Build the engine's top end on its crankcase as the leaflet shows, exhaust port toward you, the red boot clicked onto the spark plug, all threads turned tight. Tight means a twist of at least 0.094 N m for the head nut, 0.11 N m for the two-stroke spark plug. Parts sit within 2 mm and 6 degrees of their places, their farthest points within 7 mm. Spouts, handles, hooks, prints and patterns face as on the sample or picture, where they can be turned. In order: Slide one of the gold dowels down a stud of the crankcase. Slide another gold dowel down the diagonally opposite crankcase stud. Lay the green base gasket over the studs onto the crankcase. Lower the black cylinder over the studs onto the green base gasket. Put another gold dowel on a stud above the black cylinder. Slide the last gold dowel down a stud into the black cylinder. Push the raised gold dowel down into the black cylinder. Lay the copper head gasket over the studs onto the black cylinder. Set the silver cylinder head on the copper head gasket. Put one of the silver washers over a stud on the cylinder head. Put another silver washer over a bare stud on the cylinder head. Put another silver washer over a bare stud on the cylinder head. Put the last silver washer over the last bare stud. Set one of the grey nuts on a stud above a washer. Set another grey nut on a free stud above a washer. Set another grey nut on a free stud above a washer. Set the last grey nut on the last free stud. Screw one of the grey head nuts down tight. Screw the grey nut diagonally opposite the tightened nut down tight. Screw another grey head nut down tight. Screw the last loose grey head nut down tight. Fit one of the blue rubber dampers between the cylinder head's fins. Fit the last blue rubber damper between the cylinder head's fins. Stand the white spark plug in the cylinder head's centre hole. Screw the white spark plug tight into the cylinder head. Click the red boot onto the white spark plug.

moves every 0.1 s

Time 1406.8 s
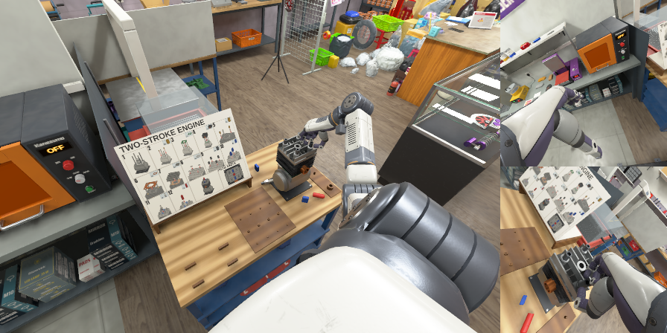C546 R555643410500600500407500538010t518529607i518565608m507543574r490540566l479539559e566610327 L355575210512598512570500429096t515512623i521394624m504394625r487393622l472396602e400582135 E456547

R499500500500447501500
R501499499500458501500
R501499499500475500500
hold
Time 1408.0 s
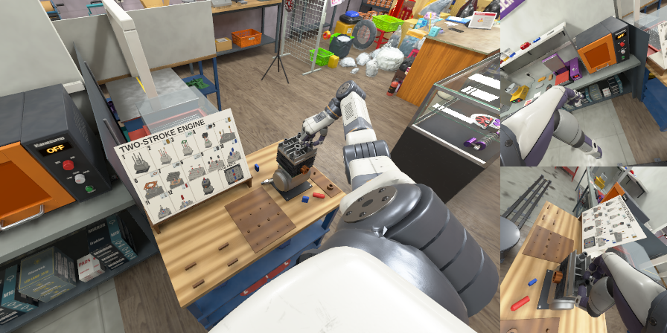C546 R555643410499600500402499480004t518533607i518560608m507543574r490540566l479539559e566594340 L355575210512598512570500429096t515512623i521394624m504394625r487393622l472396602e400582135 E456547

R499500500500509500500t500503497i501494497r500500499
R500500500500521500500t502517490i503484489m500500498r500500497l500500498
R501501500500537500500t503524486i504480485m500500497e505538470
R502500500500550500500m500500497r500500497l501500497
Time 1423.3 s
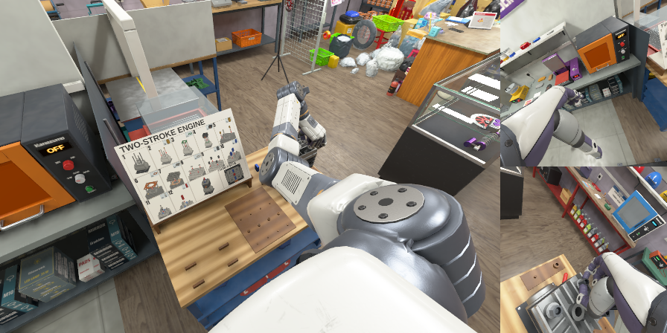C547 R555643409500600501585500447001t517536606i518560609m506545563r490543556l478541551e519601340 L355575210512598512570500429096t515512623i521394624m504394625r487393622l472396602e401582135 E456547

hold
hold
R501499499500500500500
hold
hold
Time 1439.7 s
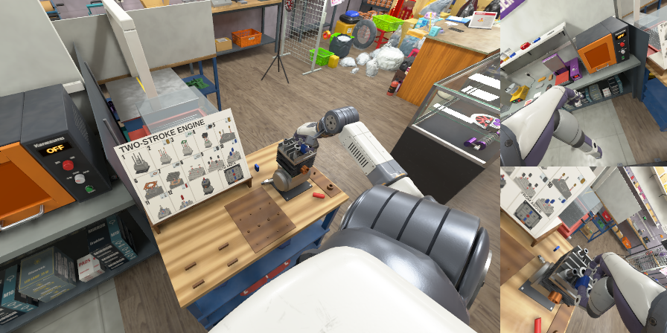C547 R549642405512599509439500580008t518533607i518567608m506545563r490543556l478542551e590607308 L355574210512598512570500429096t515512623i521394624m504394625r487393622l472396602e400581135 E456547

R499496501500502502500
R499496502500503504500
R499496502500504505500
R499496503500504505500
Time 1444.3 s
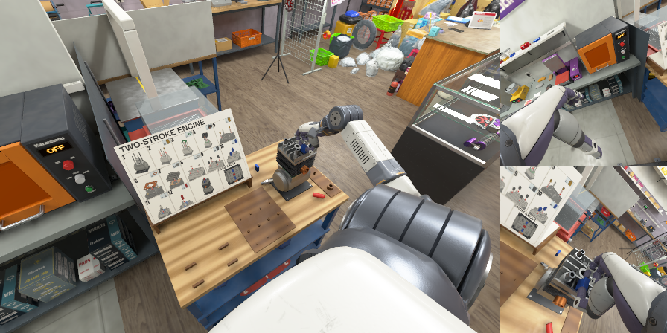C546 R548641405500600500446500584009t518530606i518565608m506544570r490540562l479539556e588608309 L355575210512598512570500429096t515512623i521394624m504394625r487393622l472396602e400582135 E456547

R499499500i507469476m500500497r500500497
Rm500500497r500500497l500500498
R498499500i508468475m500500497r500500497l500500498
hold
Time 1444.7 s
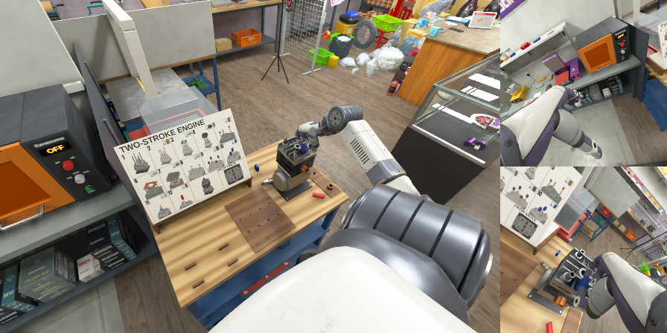C547 R548641405500600500446500584008t519531606i518565608m506544566r491539559l479539553e588608309 L355575210512598512570500429096t515512623i521394624m504394625r487393622l472396602e400582135 E456547

Rm500500497r499501498l500501498
hold
hold
R498501500499500500500m500501499r500502499l500501499
R498502500
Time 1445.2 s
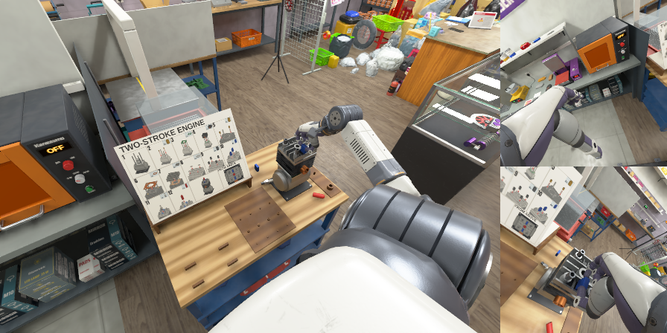C546 R548641405500600500446500584008t519531606i517565608m506544563r490541557l478541552e588608310 L355575210512598512570500429096t515512623i521394624m504394625r487393622l472396602e400582135 E456547

R498505500
R498508500
R498510500r500501499l500501500
R498513500
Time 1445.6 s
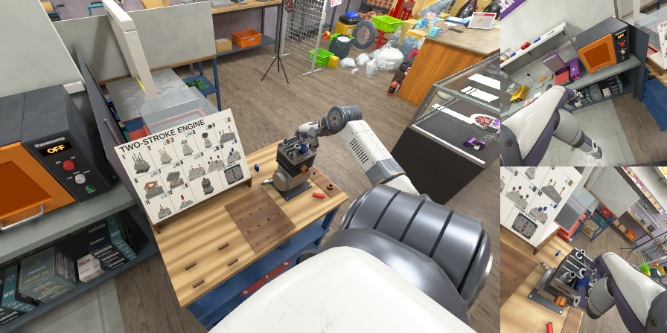C546 R548642406500600500446500584009t519531606i517566608m506545563r490542556l478541551e588608311 L355575210512598513570500429096t515512623i521394624m504394625r487393622l472396602e400582136 E456547

R498515500
R499517500
R499518500t502528483
R499517501
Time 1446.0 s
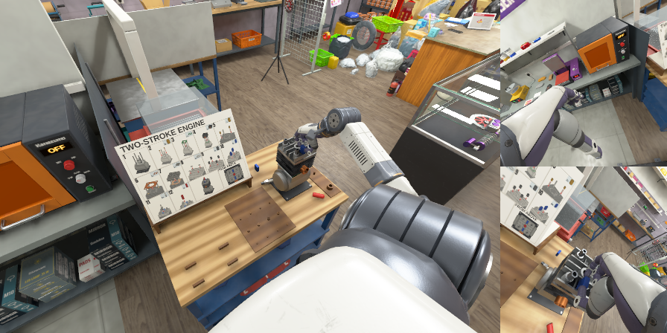C546 R548643406500600501446499584009t519532605i517566608m506545563r490543556l478542551e588608311 L355575210512598513570500429096t515512623i521394624m504394625r487393622l472396602e400582136 E456547

R499515501
Rt503529481i508467476
hold
hold
R499513501
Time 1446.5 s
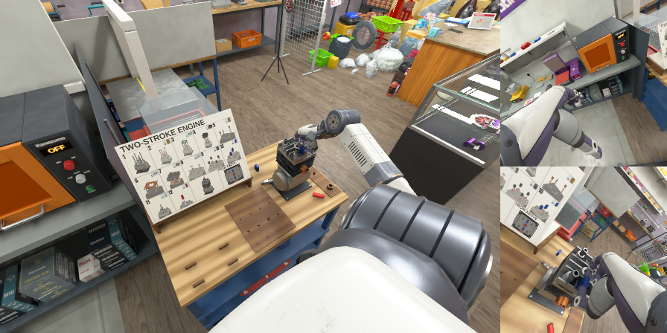C546 R548644406500600501446499584009t518532605i517566608m506545563r490543556l478542551e588609310 L355575210512598513570500429096t515512623i521394624m504394625r487393622l472396602e400582136 E456547

R499514501
R499515501
R499515501
hold
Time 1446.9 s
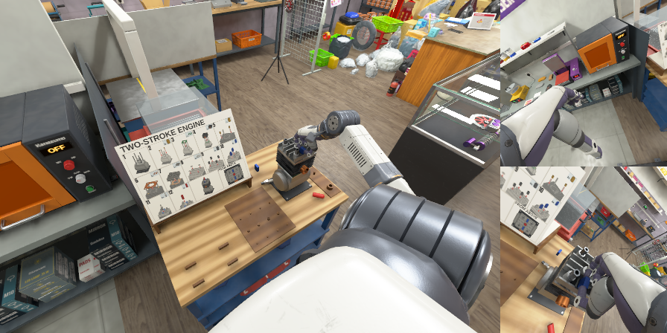C546 R548645406500600501446499584009t518532605i517566608m506545563r490543556l478542551e587609310 L355575210512598513570500429096t515512623i521394624m504394625r487393622l472396602e400582136 E456547

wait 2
R499510501
R499508501
R499505501
R499501500
R499498500
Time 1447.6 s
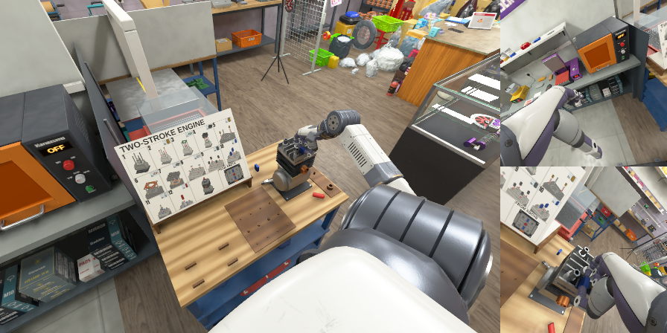C546 R548645405500600500446500584009t518532605i517566608m506545563r490543556l478542551e588609309 L355575210512598512570500429096t515512623i521394624m504394625r487393622l472396602e400582136 E456547

R499495500
R499492500
R499489500
R499487500
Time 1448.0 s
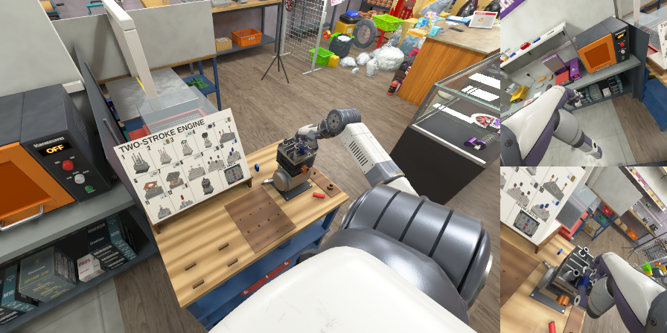C547 R548644404500600499446501584008t518532606i517566609m506545563r490543556l478542551e588608309 L355574209512598512570500429096t515512623i521394624m504394625r487393622l472396602e400581135 E456547

R499485500t503528479i508466473
R499485500
R499486500
R499489500
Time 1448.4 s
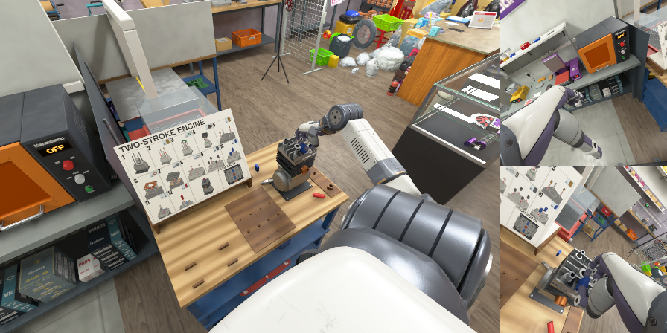C547 R548641404500600499446501584008t519533606i518567609m506545563r490543556l478542551e589607309 L355574210512598512570500429096t515512623i521394624m504394625r487393622l472396602e400581135 E456547

R499491500
hold
hold
hold
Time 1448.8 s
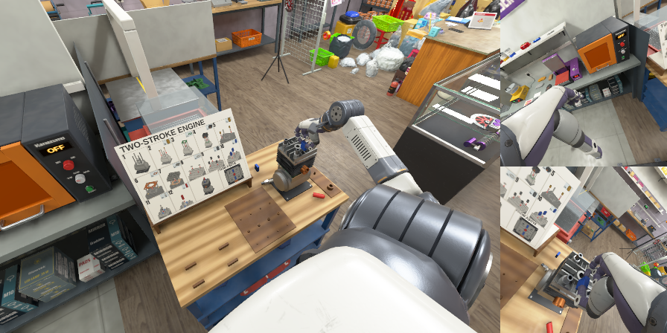C546 R548638404500600499446500584008t519533606i518567609m506545563r490543556l478542551e589606310 L355575210512598512570500429096t515512623i521394624m504394625r487393622l472396602e400582135 E456547

hold
hold
hold
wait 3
R501501500
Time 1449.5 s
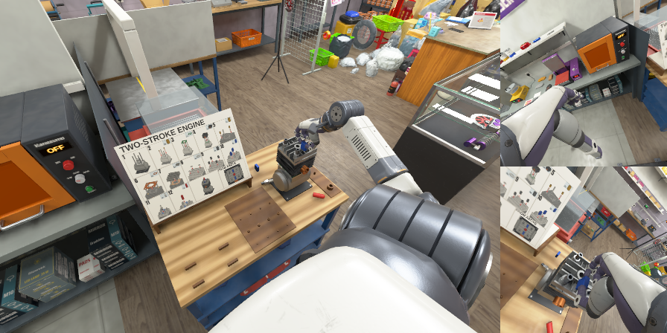C547 R548638404500600499446501584008t519533606i518567609m506545563r490543556l478542551e589606310 L355575210512598512570500429096t515512623i521394624m504394625r487393622l472396602e400582135 E456547

hold
hold
hold
R501502500501499500500
R502505500502499500500
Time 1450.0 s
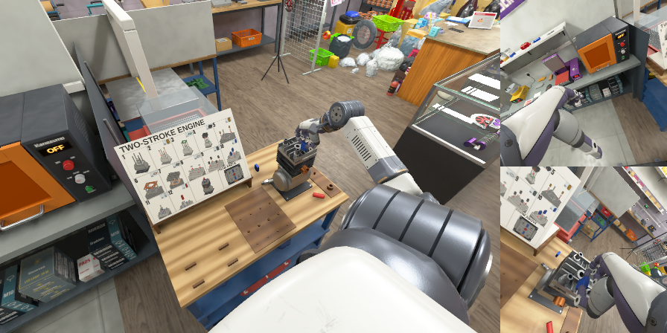C546 R548638404500600499446501584008t519533606i518567609m506545563r490543556l478542551e589607310 L355575210512598512570500429096t515512623i521394624m504394625r487393622l472396602e400582135 E456547

R501507500
R501508500
R500507500
R500507500
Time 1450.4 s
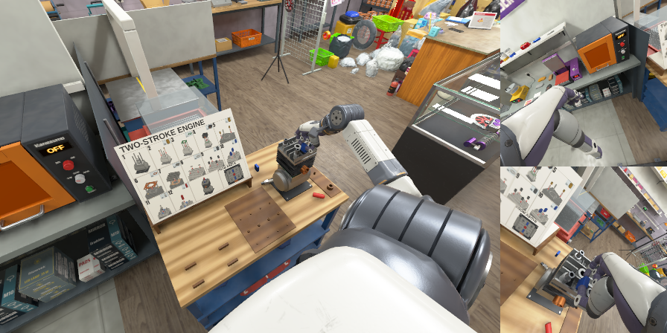C546 R549640405500600501445499584008t519533606i518567609m506545563r490543556l478542551e589608309 L355575210512598512570500429096t515512623i521394624m504394625r487393622l472396602e400582135 E456547

hold
hold
hold
R500505500t502522488i506471483
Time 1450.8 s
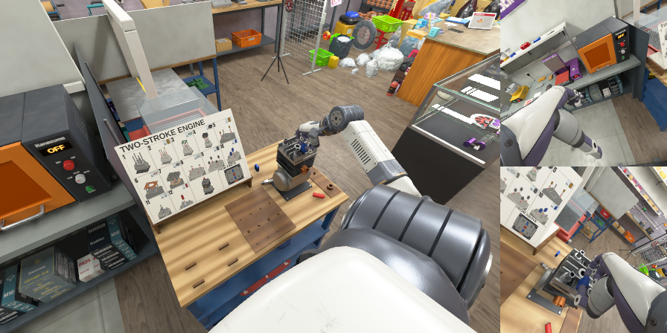C546 R549641405500600502445498584008t519533605i518568608m506545563r490543556l478542551e589608309 L355575210512598512570500429096t515512623i521394624m504394625r487393622l472396602e400582136 E456547

R500503500t501508496i502488496
R500502500t500499500i500501500
R500501500t500498500i500504500
Rt499496500i499506500
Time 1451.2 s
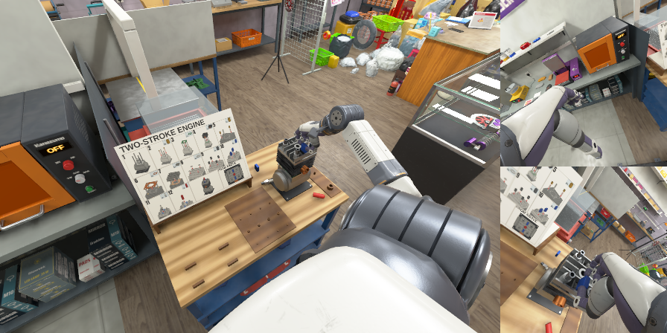C547 R549640404500600501445499584011t519531606i517570608m506545563r490543556l478542551e589608309 L355575210512598512570500429096t515512623i521394624m504394625r487393622l472396602e400582135 E456547

Rt498491502i499505499m500499505r500500503l501498503
Rt498491501i499503499m500498507r500499503l500499503
Rt499495500i500499499m500498507r500498507l500499504
Ri500498500m500500506r500499504l500499502
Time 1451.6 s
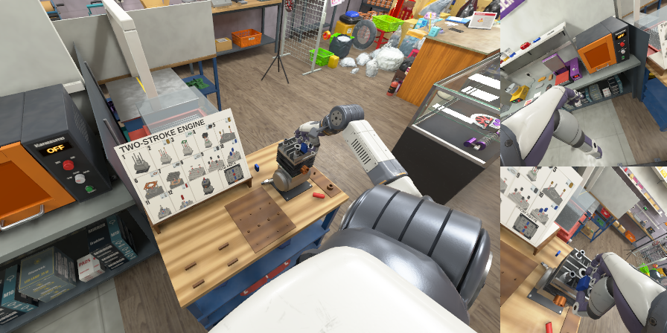C546 R549641404500600501445499584020t517522606i517572607m506542570r490541561l478541555e589608309 L355575210512598512570500429096t515512623i521394624m504394625r487393622l472396602e400582135 E456547

R500500501m500501504r500500504l500500502
Rm500501503r500500502l501498503
R500498500t500499500i500501500r500500502
R500494500r500500502l501499503
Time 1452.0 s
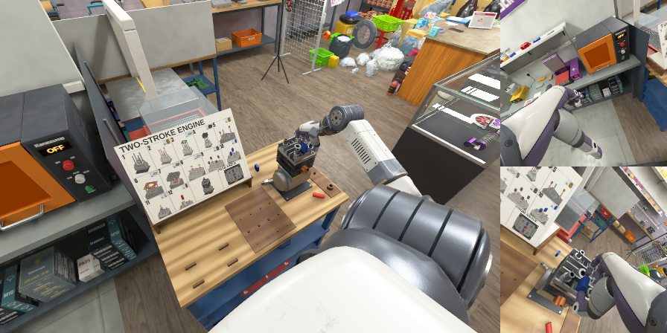C547 R549640404500600501445499584020t517522606i517572608m506544574r490541564l479539558e589607309 L355575210512598512570500429096t515512623i521394624m504394625r487393622l472396602e400582135 E456547

R500489500r500500502
R500487500
R500490501r500499501
R501497503499501500500
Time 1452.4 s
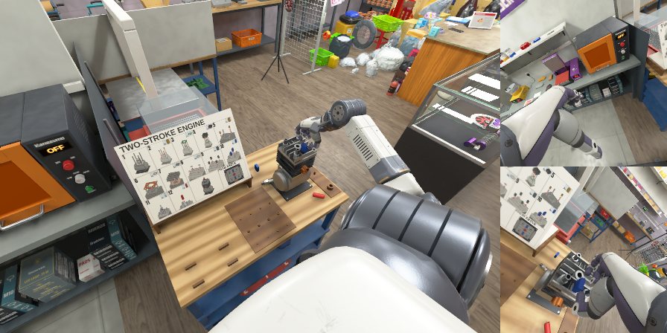C546 R549636405500600501445499584021t517522606i517572608m506544574r490540566l479539559e590606310 L355575210512598512570500429096t515512623i521394624m504394625r487393622l472396602e400582135 E456547

R501504504
R501510503
R501512502t499500500
R501511500
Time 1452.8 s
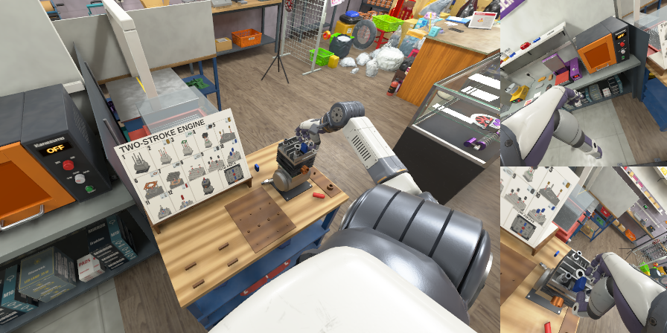C547 R549639406500600500446500584021t517522606i517572608m506544574r490540566l479539559e589606310 L355575210512598512570500429096t515512623i521394624m504394625r487393622l472396602e400582135 E456547

R500507500
hold
hold
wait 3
R499500498t501505500i501495500
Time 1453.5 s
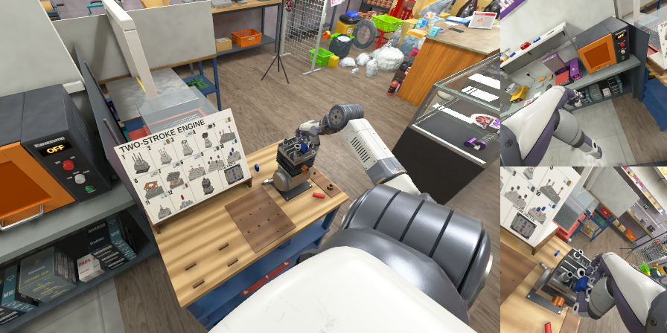C547 R549641406500600500446500584021t516522606i517572608m506544574r490540566l479539559e589607310 L355575210512598512570500429096t515512623i521394624m504394625r487393622l472396602e400582135 E456547

R497499497
Ri501495500
Ri500495500
Rt500501500i500495500
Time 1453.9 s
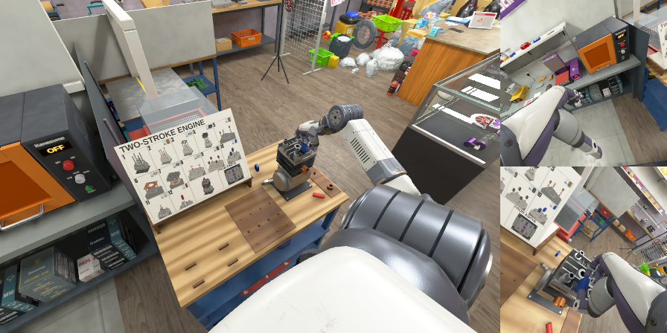C546 R548641405500600500446500584013t517527606i518566608m506544574r490540566l479539559e589607310 L355575210512598512570500429096t515512623i521394624m504394625r487393622l472396602e400582135 E456547

Rt500502500i499500500
Rt500504498i501495497r500500499
Rt502517492i504483490m500500497r500500497l500501498
Rt503527485i506474482l500500497
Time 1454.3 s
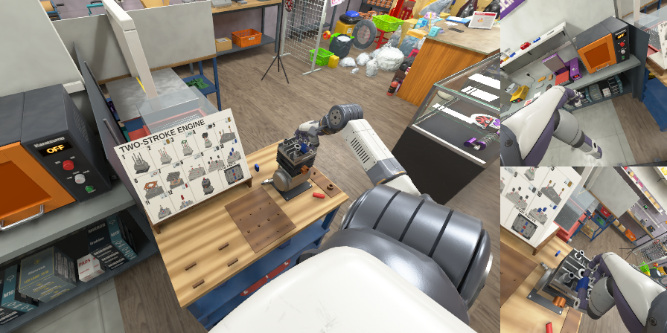C547 R548641405500600500446500584010t517529605i521564607m506544572r490540564l479539558e589607310 L355575210512598512570500429096t515512623i521394624m504394625r487393622l472396602e400582135 E456547

Rt504530483i505472479m500500497r500500497l501500497
Rt504531481i503471478m500500497r500500497l501500498
Rt505532480m500500497r500500497l501501498
Rm500500497r500500497l500500498
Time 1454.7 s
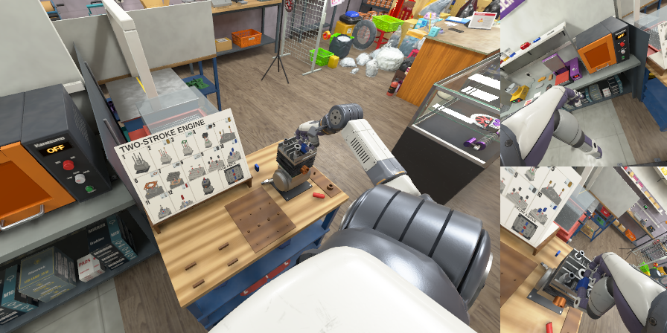C546 R548640405500600500446500584009t518530607i518564608m506544569r491540561l479540555e589607310 L355575210512598512570500429096t515512623i521394624m504394625r487393622l472396602e400582135 E456547

R501500501499500502500i507470477m500500497r500500497l500500498
R501501501498500503500
R501503501498499503500t503530479m500500497r500501498l500501498
R500505501
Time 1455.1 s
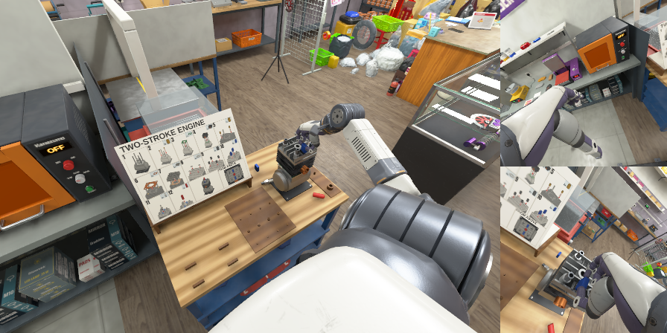C546 R548640405497600499446500584009t519530607i518564608m506544566r491540558l479540553e589607310 L355575210512598512570500429096t515512623i521394624m504394625r487393622l472396602e400582135 E456547

R500508501499500501500
R500511501m500501498r499501499l500501499
R500514501
R500516501
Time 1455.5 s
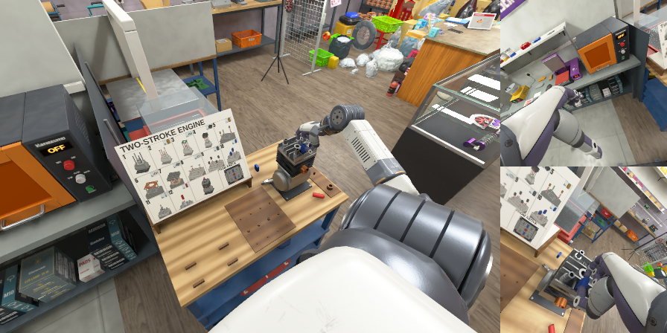C546 R548641406496600499446499584009t519531606i517565607m506545563r490541557l478541552e588608311 L355575210512598513570500429096t515512623i521394624m504394625r487393622l472396602e400582136 E456547

R500518501r500501499l500501499
R500519501t502529481
R500519501
R500518501
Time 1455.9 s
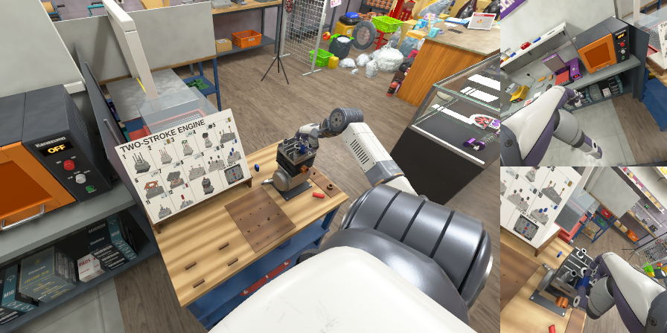C546 R548644406496600499445498584009t519531605i518566607m506545563r490542556l478542551e588608311 L355575210512598513570500429096t515512623i521394624m504394625r487393622l472396602e400582136 E456547

hold
hold
hold
R500516502
R500517502
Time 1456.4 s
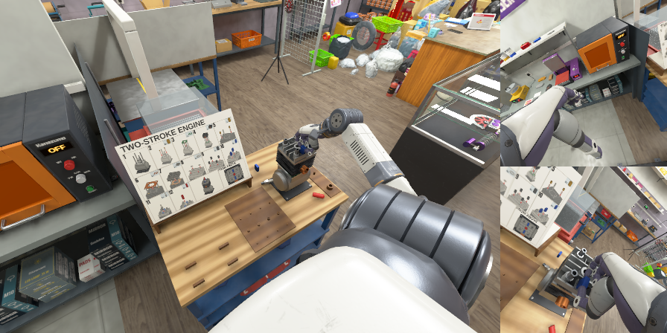C546 R548644406496600499445498584009t519531605i518566606m506545563r490542556l478542551e587609311 L355575210512598513570500429096t515512623i521394624m504394625r487393622l472396602e400582137 E456547

R500518502
R500519502
Rt503529482i507469480r500501499
hold
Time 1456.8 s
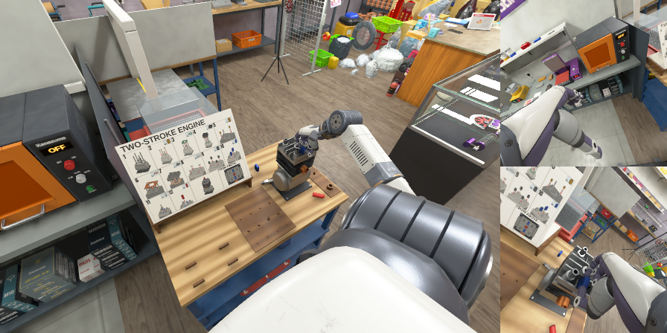C546 R548645406496600499445499584009t519531605i518566606m506545563r490543556l478542551e587609311 L355575210512598513570500429096t515512623i521394624m504394625r487393622l472396602e400582137 E456547

R500514502
hold
hold
hold
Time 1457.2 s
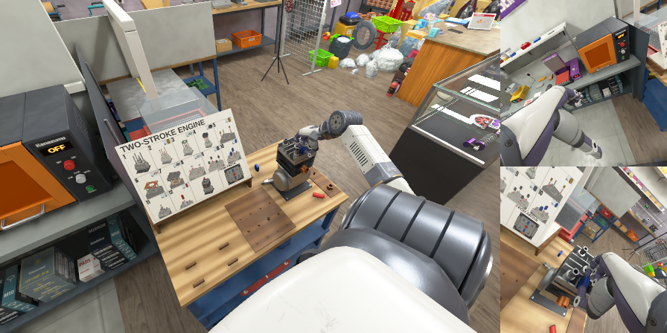C546 R549646406496600499445499584009t519531605i518566606m506545563r490543556l478542551e587609311 L355575210512598513570500429096t515512623i521394624m504394625r487393622l472396602e400582137 E456547

hold
R500511501t501516492i503482492
R500510501t500499500i500499500
R500508501t500498500i500502500
R500505501t500497500i500503500
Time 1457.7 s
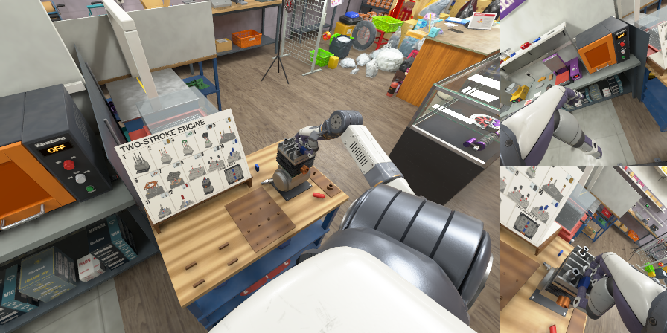C546 R549646406496600498445499584011t519530604i518567606m506545563r490543556l478542551e587609310 L355575210512598513570500429096t515512623i521394624m504394625r487393622l472396602e400582136 E456547

R500501501
R501497501500500499500
R501492501501500498500i500502501
R501487501502501497500i500500501
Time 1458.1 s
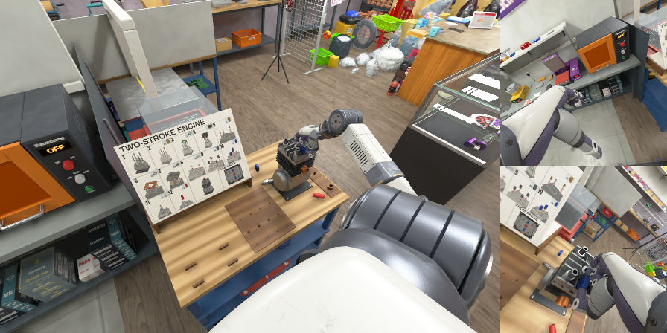C547 R549645405497600498445500584014t519528605i518569606m506545563r490543555l478542551e588608309 L355575210512598512570500429096t515512623i521394624m504394625r487393622l472396602e400582135 E456547

R501487501i500499500
R500490501501500498500t499498500m500500501r500500501
Rt499497501i500500501m500499505r500497503l501498502
R500499501m500498507r500498506l500499503
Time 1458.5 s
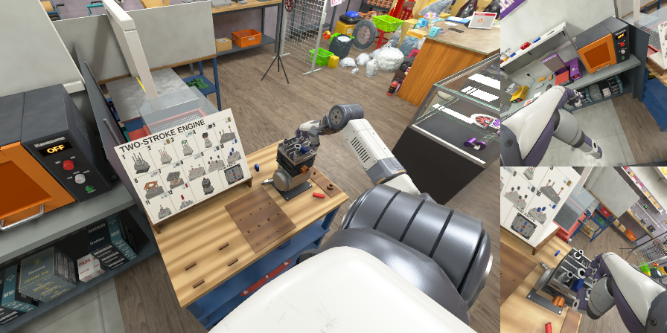C546 R549641406500600500446500584015t518526605i518568606m506544564r490542556l478542551e589607310 L355575210512598512570500429096t515512623i521394624m504394625r487393622l472396602e400582135 E456547

Rt499499501i499501501m500499507r500499504l501498506
Rm500500506r499501505l500499503
Rr500499505l501498503
Rm500500503l500499503
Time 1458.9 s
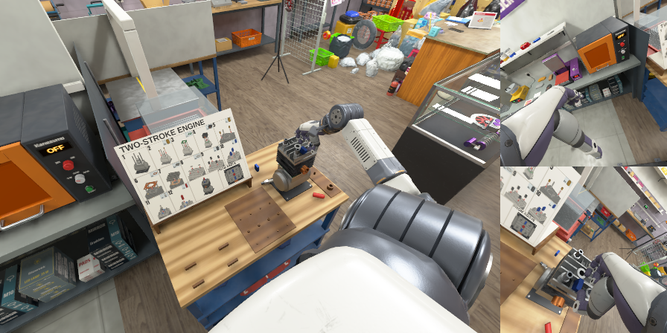C546 R549641406500600500446500584016t517525606i517569607m506543573r490541563l479539556e589607310 L355575210512598512570500429096t515512623i521394624m504394625r487393622l472396602e400582135 E456547

R500500500r500500502
Rt500512500i501489500r500500501l500500502
Rr500500501
Rt500506500i500497500
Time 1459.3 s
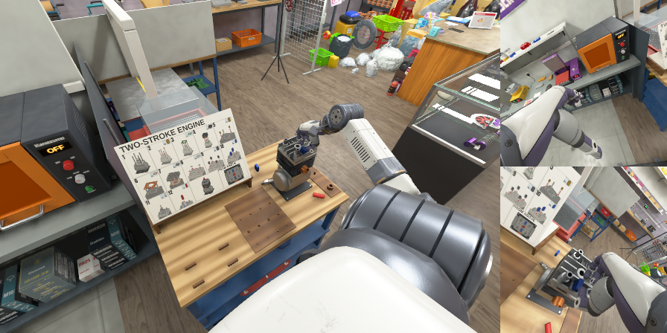C547 R549641406500600500446500584004t517533606i518561608m506543574r490540566l478539559e589607310 L355575210512598512570500429096t515512623i521394624m504394625r487393622l472396602e400582135 E456547

Rt501501498i501498498m500501499r500500499l500501499
Rt500496500i500497500m500501500r499500500l500501500
Rt500499501r500500501
Rt500502501m500500501r500500501l501500501
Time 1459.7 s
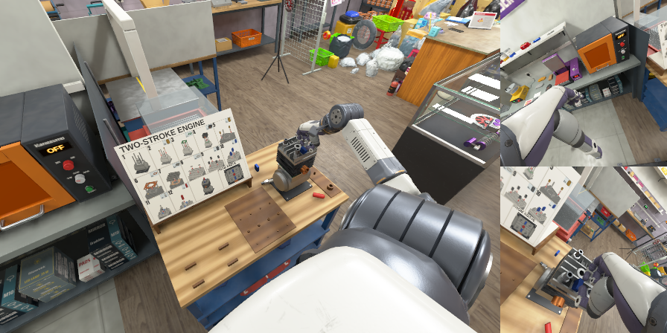C546 R549641406500600500446500584003t517533606i518558608m506544574r490540566l478540559e589607310 L355575210512598512570500429096t515512623i521394624m504394625r487393622l472396602e400582135 E456547

Rt500504500
Rt501504498i501495498m500500499r500500499
Rt501510494i502489494m500500497r500500497l500500497
Rt500501499i500498499m499500500r500500499l500499500
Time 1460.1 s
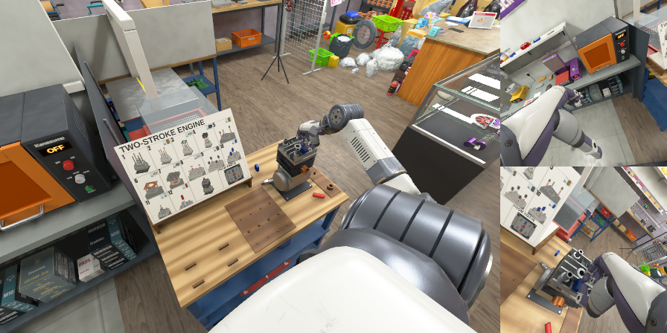C546 R549641406500600500446500584000t518539604i519553605m507544573r490540565l479539559e589607310 L355575210512598512570500429096t515512623i521394624m504394625r487393622l472396602e400582135 E456547

Rt499498502i499504503m500500502r500500501l500500501
R500501500m500500502
R500503500
hold
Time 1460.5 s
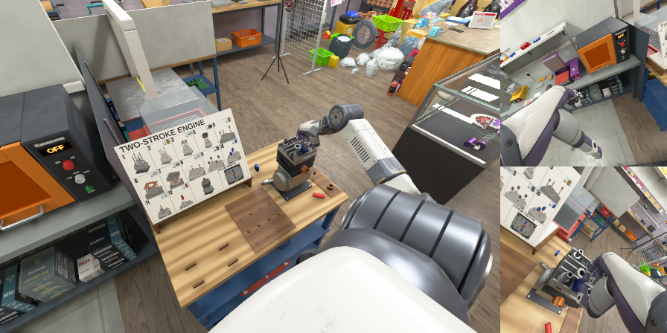C546 R549641406500600500446500584000t517537606i518556608m506544574r490540566l479539560e589607310 L355575210512598512570500429096t515512623i521394624m504394625r487393622l472396602e400582135 E456547

R500502500
hold
hold
R500503500
R500505500
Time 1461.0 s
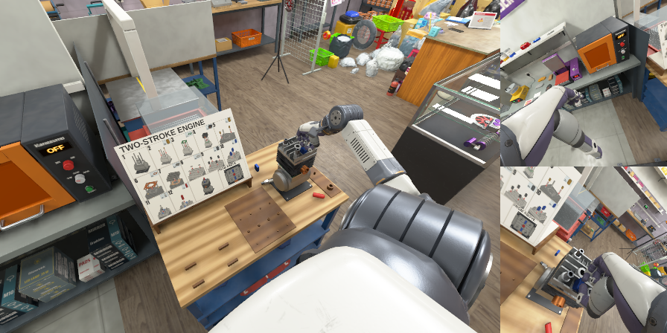C546 R549642406500600500446500584000t517537606i518556608m506544574r490540566l479539560e588607310 L355575210512598512570500429096t515512623i521394624m504394625r487393622l472396602e400582135 E456547

R500508500
R500511499i500501500
R500513498i500502501
R501514498t501500501
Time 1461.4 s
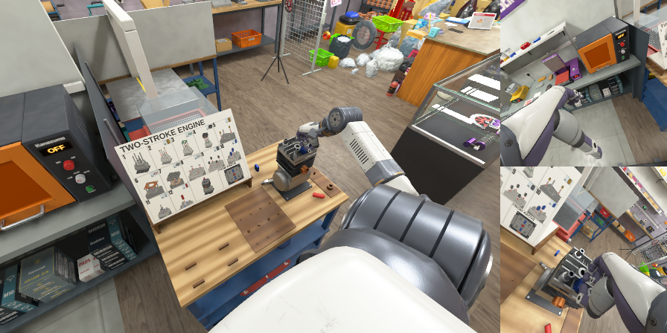C546 R549643407499600501446499584000t517537605i519556606m506544574r490540566l479539560e588608311 L355575210512598513570500429096t515512623i521394624m504394625r487393622l472396602e401582136 E456547

R501514499
Rt501501500i500499500r500500499l500500499
Rt501505498i500495498m500500497r500500497l500500497
Rt501509496i501491497
